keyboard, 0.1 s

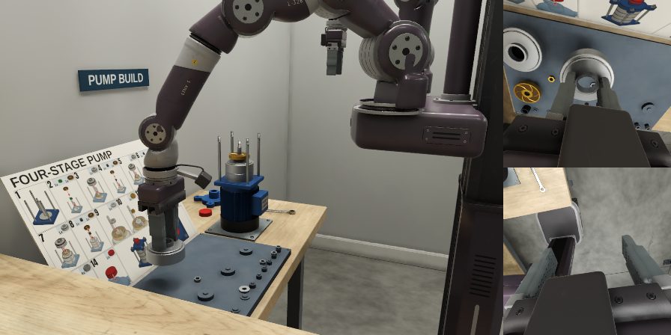R 265 24 1299, -1 100 0, 37 0 93, 94. L -176 347 741, 0 100 0, 37 0 93, 33. Base. Camera 1180, 0 26 97, 100 0 0

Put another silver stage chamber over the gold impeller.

L> d7 r16 w16 x10
